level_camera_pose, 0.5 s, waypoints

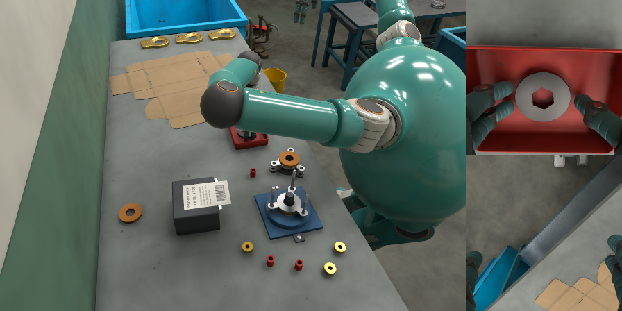R 252 443 1173, 0 100 0, -49 0 -87, 126, tips 0 -75 146, 12 74 147, -12 74 147. L 34 693 839, -1 100 0, -19 0 98, 63, tips 0 40 146, 12 -40 147, -12 -40 147. Base. Camera 715, -1 70 72, 100 1 0
R563611543500600500451500413126t500500500i500500500m500500500 L508673460499600500481500598063t500500500i500500500m500500500 B500500500

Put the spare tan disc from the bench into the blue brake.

L508669460499600500481500598067t500502500i500499500m500499500
